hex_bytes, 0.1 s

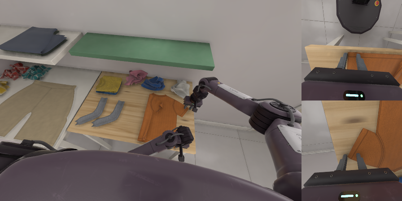R 274 712 412, -6 99 8, -98 -7 17, 29. L 138 713 149, -7 100 1, -98 -7 18, 29. Base. Head 10 56. Camera 727, 0 83 56, 100 0 0

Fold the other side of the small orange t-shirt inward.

80280D80181B7FC7FEC72800800800800800800C6F800800800800800
